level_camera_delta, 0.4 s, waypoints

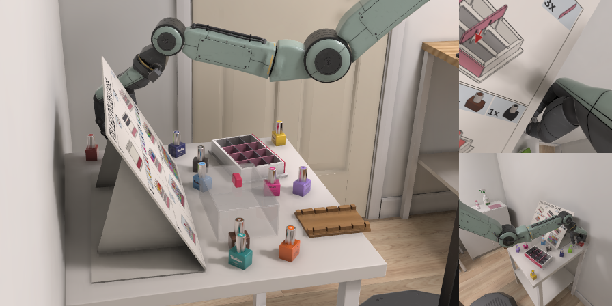R -249 571 1332, 0 100 0, -99 0 12, 4, tips 20 40 149, 21 73 151, 8 53 90, -13 48 80. Base. Camera 632, 1 42 91, 100 -2 0

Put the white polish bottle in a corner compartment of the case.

R500480500500500500496t501509497i502490497m500500494r500500495 B501500500
